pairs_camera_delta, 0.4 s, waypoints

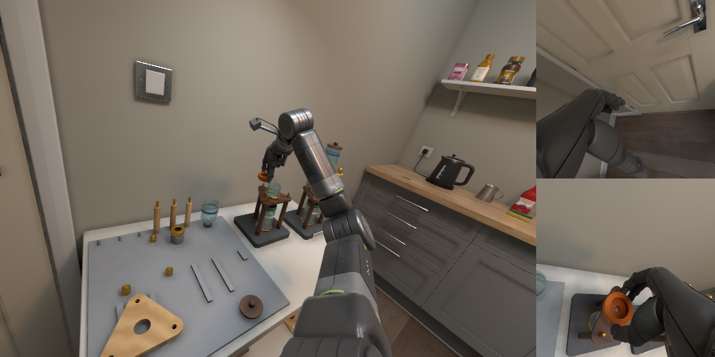R -2 -13 692, -23 90 37, -13 -41 90, 45, tips 14 15 124, 24 77 125, 6 74 125, -10 42 56, -22 41 51. L -455 9 4, -23 90 37, 90 34 -27, 96, tips 15 12 123, 21 -106 124, 4 -106 125, -13 -107 122, -28 -104 102. Base. Head -68 17. Camera 498, 23 -90 -37

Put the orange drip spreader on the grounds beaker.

R: position x=+34 y=+9 z=+30 rotation rx=+0.2 ry=+0.2 rz=-0.1 grip=-15 thumb thumb_x=+1 thumb_y=+11 thumb_z=-2 index index_x=-1 index_y=-6 index_z=-1 middle middle_x=+0 middle_y=-4 middle_z=-1 ring ring_x=+0 ring_y=+0 ring_z=+0 little little_x=+0 little_y=+0 little_z=+0 | L: position x=+0 y=+0 z=+0 | base forward=+0 left=+0 turn_left=+0.0 | head pan=+0.2 tilt=+0.0
